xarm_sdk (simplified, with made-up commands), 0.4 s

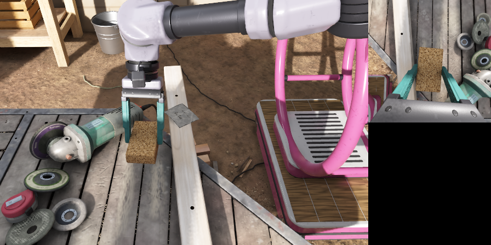R 522 -753 805, 38 -3 -93, -8 -100 0, 61. Camera 1033 -667 1313, -74 1 -67, 1 100 -1
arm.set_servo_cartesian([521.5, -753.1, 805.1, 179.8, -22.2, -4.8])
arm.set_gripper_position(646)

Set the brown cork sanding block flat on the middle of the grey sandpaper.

arm.set_servo_cartesian([433.7, -710.5, 807.6, 180.0, -22.0, -9.5])
arm.set_gripper_position(541)
